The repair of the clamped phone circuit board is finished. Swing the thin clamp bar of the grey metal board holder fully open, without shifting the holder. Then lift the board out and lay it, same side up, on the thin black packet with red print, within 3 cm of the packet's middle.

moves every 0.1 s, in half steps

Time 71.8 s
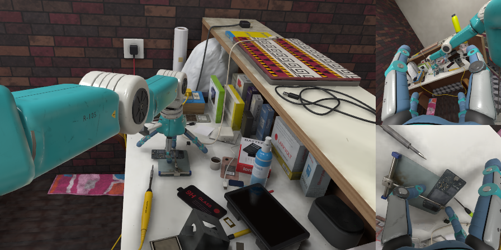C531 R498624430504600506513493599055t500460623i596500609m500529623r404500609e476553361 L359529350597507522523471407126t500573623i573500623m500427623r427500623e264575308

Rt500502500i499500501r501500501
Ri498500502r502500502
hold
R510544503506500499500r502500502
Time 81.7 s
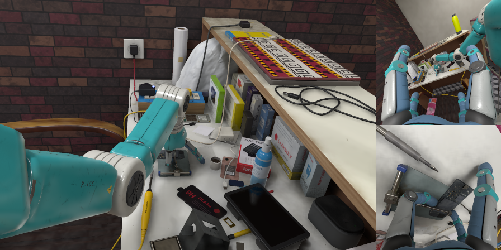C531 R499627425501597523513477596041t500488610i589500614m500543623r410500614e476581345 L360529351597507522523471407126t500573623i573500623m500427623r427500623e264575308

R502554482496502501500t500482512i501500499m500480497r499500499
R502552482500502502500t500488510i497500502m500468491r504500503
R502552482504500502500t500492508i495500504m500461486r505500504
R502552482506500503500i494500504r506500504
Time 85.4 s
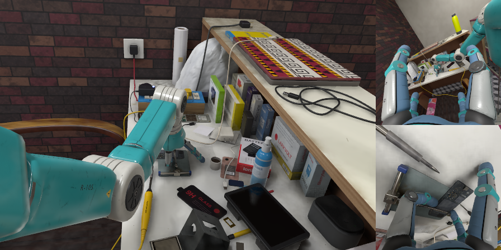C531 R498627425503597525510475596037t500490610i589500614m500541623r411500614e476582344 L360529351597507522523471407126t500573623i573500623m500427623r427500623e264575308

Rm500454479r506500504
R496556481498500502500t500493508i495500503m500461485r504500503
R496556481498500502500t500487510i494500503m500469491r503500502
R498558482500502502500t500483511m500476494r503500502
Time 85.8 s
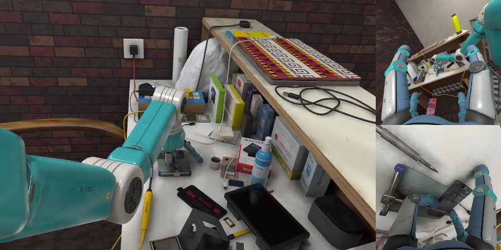C531 R498627426503596527510473596032t500494610i585500617m500540623r415500617e475583343 L360529351597507522523471407126t500573623i573500623m500427623r427500623e264575308

Rt500480512i494500503m500480496r501500501
Rt500478512i494500503m500483497
R498558484496500500500m500486498r498500499
Rt500476513i498500501m500487498r497500498
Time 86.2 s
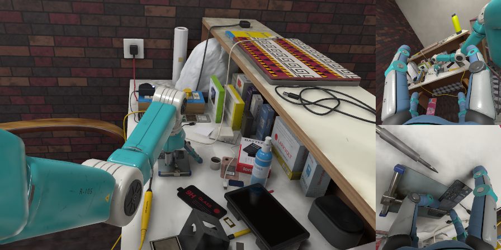C531 R499627426503596528511471595033t500494610i583500618m500540624r416500618e475583342 L360529351597507522523471407126t500573623i573500623m500427623r427500623e264575308

Ri501500500m500489499r495500496
Rt500479512i503500498m500482496r494500496
Rt500485511i502500499m500471492r496500497
Rt500491508i498500501m500460484r498500499
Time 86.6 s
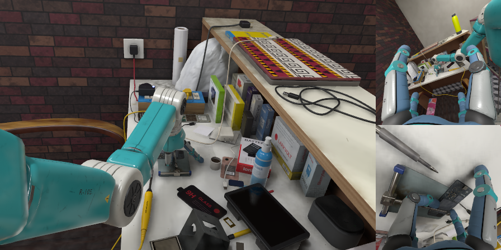C531 R499627426504596529511471595033t500494610i585500617m500540624r412500616e475584342 L360529351597507522523471407126t500573623i573500623m500427623r427500623e264575308

Rt500492508i495500503m500459483r501500500
R498558482498500502500t500495507i494500503m500457481r502500501
R498558480500500502500i494500503r503500502
R499560478500500502500i494500503r506500503
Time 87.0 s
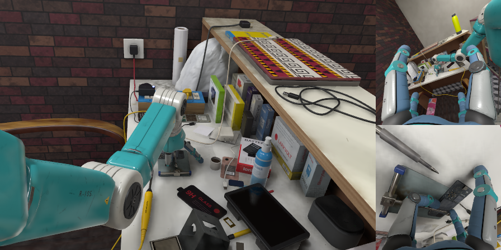C531 R498628426503595530511470595031t500495609i583500618m500540624r414500616e475584341 L360529351597507522523471407126t500573623i573500623m500427623r427500623e264575308

R501560476500500502500
R501562476502502502500
R501562474502502502500r506500503
R501562474502502502500
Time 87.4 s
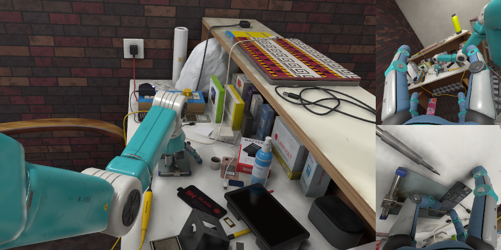C531 R498628425502594533510467594031t500497609i582500618m500542625r417500618e475586340 L360529351597507522523471407126t500573623i573500623m500427623r427500623e264575308

hold
hold
hold
R501560478502502502500
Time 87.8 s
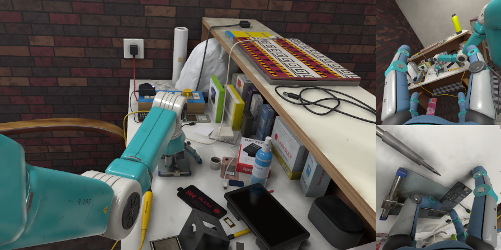C531 R498628425502594534510466593031t500498609i582500618m500542625r417500618e475587339 L360529351597507522523471407126t500573623i573500623m500427623r427500623e264575308

R502556480506502503500
R502554482508504503500
R502552482508504503500t500493507i495500502m500459481
R502548486505504505500t500494508i495500502m500464483
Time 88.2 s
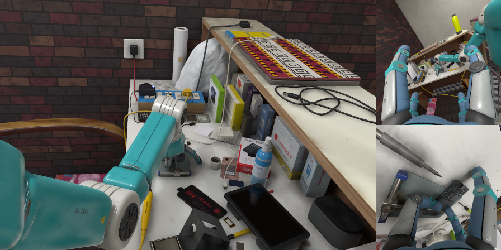C531 R498627425502591541510459590011t500500607i580500619m500524620r417500618e475590336 L360529351597507522523471407126t500573623i573500623m500427623r427500623e264575308

R501546488503502504500
R501546488500502504500t500493510m500474488r506500503
Rt500489511m500480492
Rt500486511i499500501m500495501r505500503
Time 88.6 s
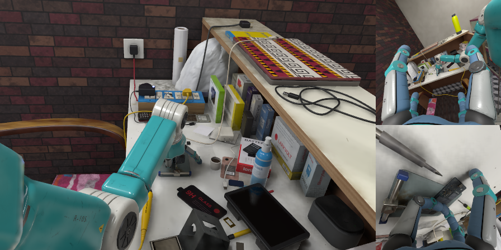C531 R499627425503589546511454588000t500502609i576500621m500511616r419500619e474592334 L360529351597507522523471407126t500573623i573500623m500427623r427500623e264575308

Rt500484511m500499502
R499548492m500500503
R499536492492500503500t500483511i505500498m500503504r499500499
R499518494490500503500t500480512i513500493m500508506r494500497
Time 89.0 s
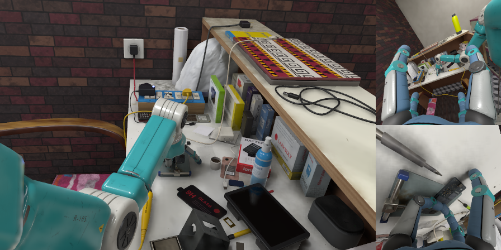C531 R499627425503589545511455589000t500500611i577500621m500511617r420500620e474591334 L360529351597507522523471407126t500573623i573500623m500427623r427500623e264575308

R500496498488500502500t500478512i516500490m500511506r486500491
R500476500488502502500t500478511i515500490m500512505r487500491
R500466502492510501500t500479509r490500492
R501468506496518501500t500483505i506500495m500503501r496500497
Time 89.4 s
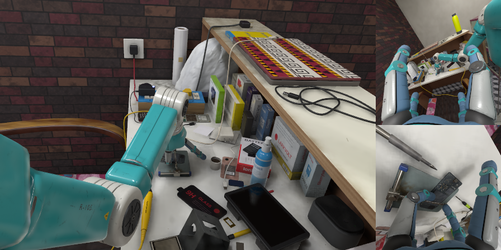C531 R499622425503593537515463592028t500480622i594500610m500522623r408500612e475588337 L360529352597507522523470407126t500573623i573500623m500427623r427500623e264575309

R501474510498528504500t500495501i502500498r497500497
R501484510498534504500t500502499r497500497
R499490510498536504500t500505499i502500498
R501490508498538504500t500503500r498500498
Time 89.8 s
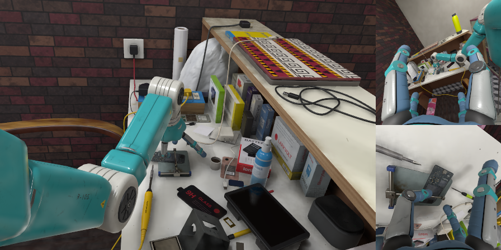C531 R499619427508594534537466586033t500476623i594500611m500523623r405500610e472585342 L360529352597507522523470407126t500573623i573500623m500427623r427500623e264575309

R501490510498538504500
R501494510498536504500
R501496508500536504500
R501498508500538504500
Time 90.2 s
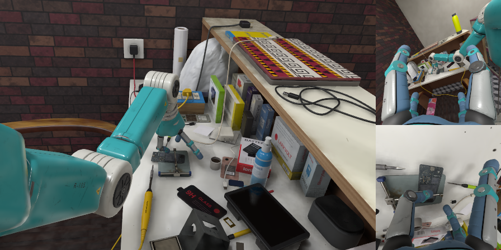C531 R499618429514595529561469573032t500477623i595500610m500523623r404500608e469582346 L360529352597507522523470407126t500573623i573500623m500427623r427500623e264575308

R501498508498538504500
R501500508498536504500
R503502508498536504500
R503504508500538504500
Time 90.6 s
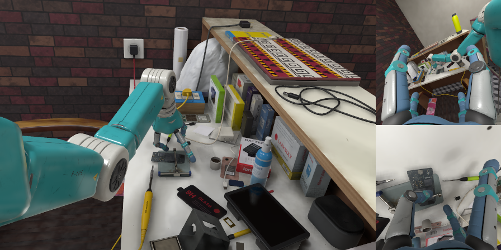C531 R499619431518596522580472554032t500477623i595500610m500523623r404500608e468577351 L360529352597507522523470407126t500573623i573500623m500427623r427500623e264575308

R501504508500538504500
R501506506498536504500
R501504504498530502500
R501504504500524502500
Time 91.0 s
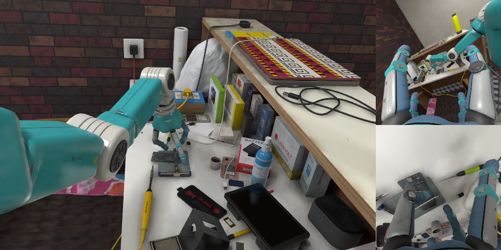C531 R500620433521597515592475531032t500477623i595500610m500523623r404500608e467570355 L360529352597507522523470407126t500573623i573500623m500427623r427500623e264575308

R502500502500514502500
hold
hold
R500502498t500504500i501500499m500495500
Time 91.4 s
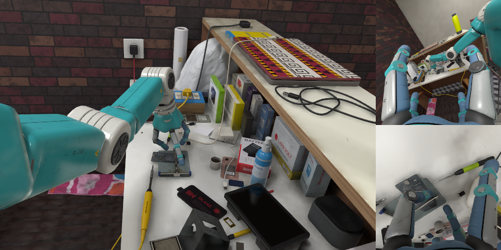C531 R500620433521597514594476525032t500477623i595500610m500523623r404500608e468568356 L360529352597507522523470407126t500573623i573500623m500427623r427500623e264575308

R500506498500502500500t500505500
R502508498500504502500t500505500m500494500
R502506498t500505500i502500498m500495500
R500506496502502502500t500503499i502500498m500494498
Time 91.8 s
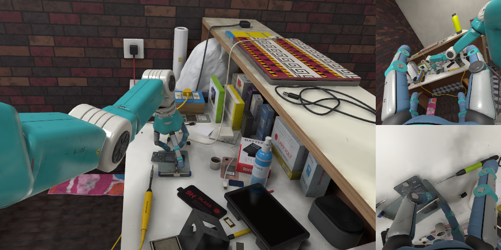C531 R500622433520597513594477524021t500483623i594500610m500517623r404500608e468567357 L360529352597507522523470407126t500573623i573500623m500427623r427500623e264575308

R500506496t500512494i500500499m500482490r502500502
R502502498500502500500t500504498i502500498m500493497r500500501
Rt500509496i500500499m500487493r503500503
Rt500506497i499500501m500490495r505500504
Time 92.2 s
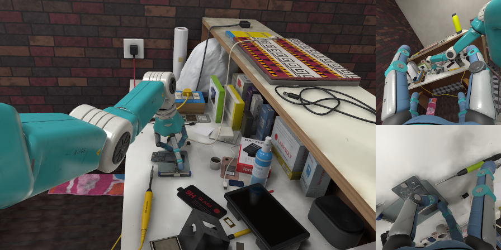C531 R500624433520597513595477523003t500490620i592500612m500507619r404500609e468567356 L360529352597507522523470407126t500573623i573500623m500427623r427500623e264575308

Rt500505498i496500503m500492496r507500506
Rt500502499i496500503m500495497r506500505
Rt500498501i496500503m500499499r504500503
Rt500496502i496500503m500501500
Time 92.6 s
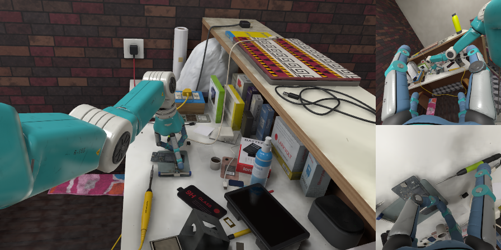C531 R500623433520597513595477522000t500492619i588500616m500505618r413500616e468567356 L360529351597507522523470407126t500573623i573500623m500427623r427500623e264575308

Ri498500502m500504502r501500500
R500502498t500497503i501500499m500504503r498500499
Rt500498502i503500497m500506503r496500497
Rt500498502i506500496m500504503r498500499
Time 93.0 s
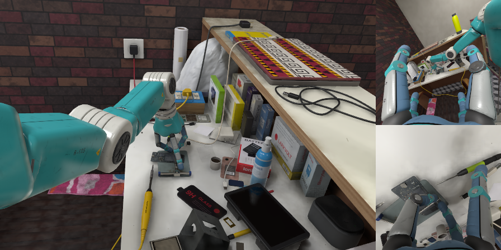C531 R500624433520597513595477523007t500488622i585500617m500509620r412500615e468567356 L360529352597507522523470407126t500573623i573500623m500427623r427500623e264575308

Rt500497502i509500493m500508504r493500494
Rt500497501m500507503
Rm500504501r494500495
Rt500497501
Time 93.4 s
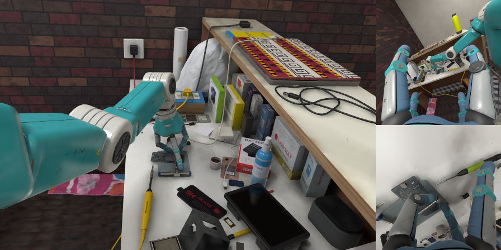C531 R500624433520597513595477523015t500487623i592500612m500515623r408500612e468567356 L360529352597507522523470407126t500573623i573500623m500427623r427500623e264575308

Ri503500497
R500498498500500504500i503500497
R500498500499500508500t500497501
Ri505500495
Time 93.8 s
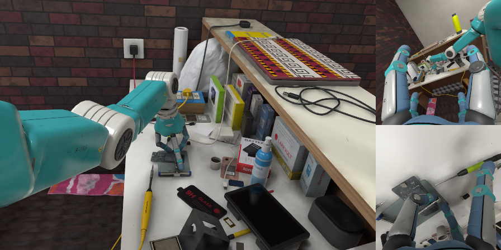C531 R500624433517598513595481523016t500486623i592500612m500515623r404500609e469566357 L360529352597507522523470407126t500573623i573500623m500427623r427500623e264575308

R500498498
hold
Ri503500497
R500498498500500502500t500504500i503500497m500495500
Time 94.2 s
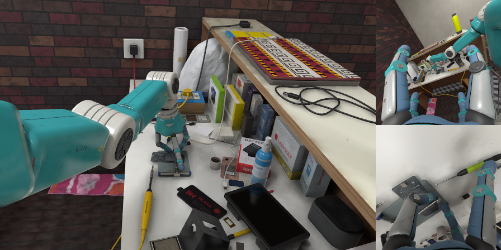C531 R500624433517598513595481523016t500485623i593500611m500515623r404500609e469566357 L360529352597507522523470407126t500573623i573500623m500427623r427500623e264575308

R500500500497498506500
R502500500497498508500t500505500m500495500
Rt500504500m500495500
R500498498500500502500t500504500m500495500
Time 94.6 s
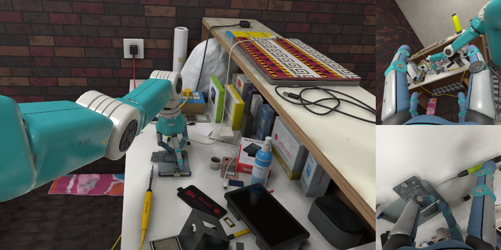C531 R500624433513599511596485524006t500490623i593500612m500510624r404500609e471562359 L360529351597507522523470407126t500573623i573500623m500427623r427500623e264575308

Rt500499500m500494500
Rt500507496i503500497m500487493
Rt500518488i501500499m500473479r503500502
Rt500527479i498500502m500465464r505500504
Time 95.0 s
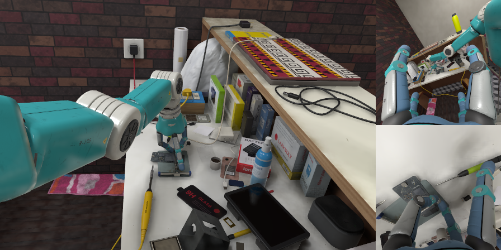C531 R500624433512599511596485524002t500492622i592500613m500507623r406500610e471562359 L360529352597507522523470407126t500573623i573500623m500427623r427500623e264575308

Rt500526478i496500503m500465464r505500504
Rt500527479i496500503m500464465r505500504
Rt500526480i496500503r505500504
Ri496500503r506500504
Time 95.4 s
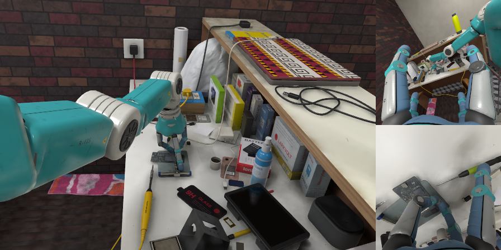C531 R500625433512599511596485524001t500493622i587500616m500507623r411500615e471562359 L360529352597507522523470407126t500573623i573500623m500427623r427500623e264575308

Rm500464464r506500504
Rt500525480i498500501r506500504
Rr506500503
hold
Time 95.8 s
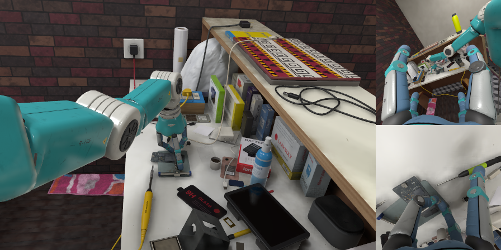C531 R500624433512599511596485524001t500493622i582500619m500507623r419500619e471562359 L360529352597507522523470407126t500573623i573500623m500427623r427500623e264575308

hold
Rr505500502
R500494500
R500492500
hold
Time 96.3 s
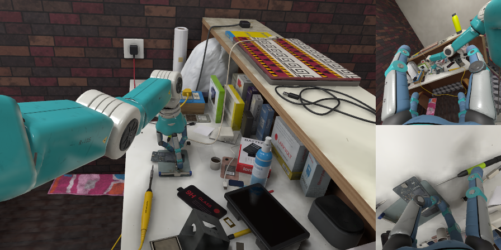C531 R500624433512599511596485524001t500493622i581500620m500507623r423500621e471562359 L360529352597507522523470407126t500573623i573500623m500427623r427500623e264575308

hold
R500504496
R500510496
R500512496500500502500
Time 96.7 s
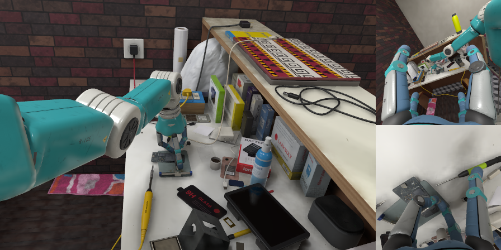C531 R500625433513599511596485524001t500493622i581500620m500507623r423500621e472561359 L360529351597507522523470407126t500573623i573500623m500427623r427500623e264575308

R501516494
R500518496
hold
hold
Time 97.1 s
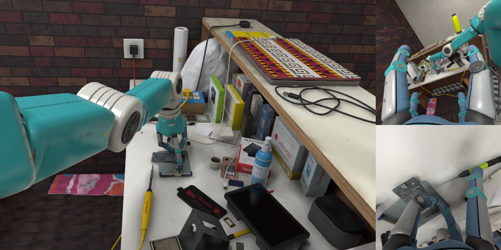C531 R500625433512599510596485524001t500493621i581500620m500508623r423500621e472559360 L360529351597507522523470407126t500573623i573500623m500427623r427500623e264575308

R499518496506500503500
R499520496510500503500
R499524496511500505500
R497528496513500506500
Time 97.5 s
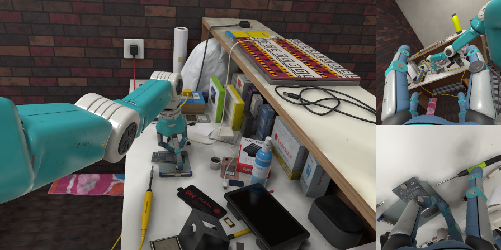C531 R500624433512598513596485523001t500493622i581500620m500507623r421500620e471563358 L360529351597507522523470407126t500573623i573500623m500427623r427500623e264575308

R497530494515500506500
R497534494517500506500
R497538496519500508500r502500502
R497542494519500508500
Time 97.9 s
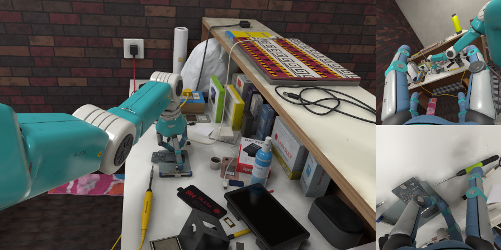C531 R500624433512598517596484523001t500493622i581500620m500507623r418500618e470567356 L360529351597507522523470407126t500573623i573500623m500427623r427500623e264575308

hold
hold
R497538496514500502500r506500503
R495534495515502496500
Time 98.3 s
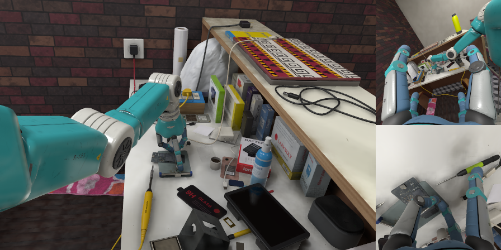C531 R500624433515597517596481522001t500493622i581500620m500508623r416500617e469569355 L360529351597507522523470407126t500573623i573500623m500427623r427500623e264575308

R494530497515502494500
R494524497513502494500
R494524497513502492500t500525480r505500503
R494522497514504488500
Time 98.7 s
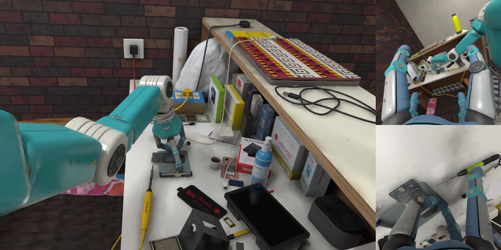C531 R500625433525595518594472521001t500493621i581500620m500508623r416500617e467572354 L360529351597507522523470407126t500573623i573500623m500427623r427500623e264575308

R494522497514504488500
R492522497512504487500
R492520497512506487500
R492520497512506487500
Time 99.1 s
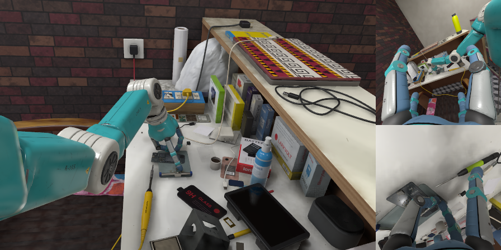C531 R500625433537591520589459519001t500494620i581500620m500509624r415500617e464576352 L360529351597507522523470407126t500573623i573500623m500427623r427500623e264575308

R492518497510506487500
R492518497510506487500t500523482
hold
Rt500521484m500461462
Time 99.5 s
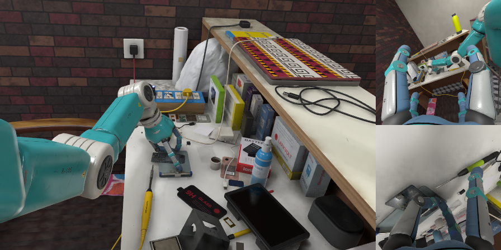C531 R500625433545587520585451518001t500495620i581500620m500509624r415500617e462578351 L360529351597507522523470407126t500573623i573500623m500427623r427500623e264575308

R494514497508504503500
hold
R496516498
R496518498504504500500t500521485m500461460
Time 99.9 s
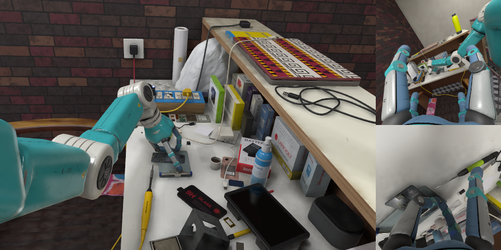C531 R500625433546586520585451518001t500495620i581500620m500510624r415500617e462578351 L360529351597507522523470407126t500573623i573500623m500427623r427500623e264575308

R498522498498502500500
R500524498496500498500
R502524496497498496500t500518487
R503522494499494494500
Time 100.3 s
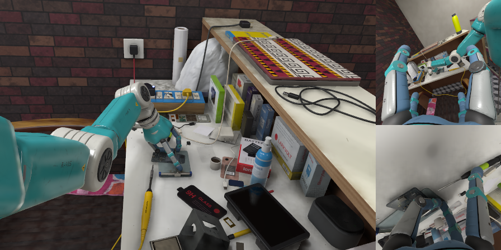C531 R500626433549585517582448522000t500499618i581500620m500511625r416500617e462576352 L360529351597507522523471407126t500573623i573500623m500427623r427500623e264575308

R505520495503490492500t500515489m500459458r506500503
R505520495505488491500
R505520495505486491500t500514491r506500503
R505520495505486491500
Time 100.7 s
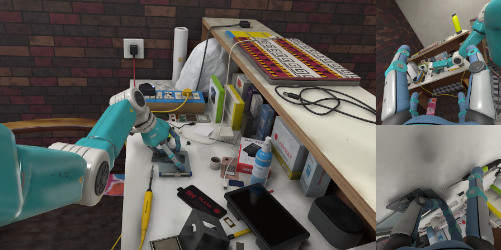C531 R500626432555580524576441527000t500500617i581500620m500512625r415500616e461580349 L360529351597507522523470407126t500573623i573500623m500427623r427500623e264575308

R505520495505486491500t500512492m500458456r505500503
hold
R505520495502496498500t500510493
Rt500516487m500458461
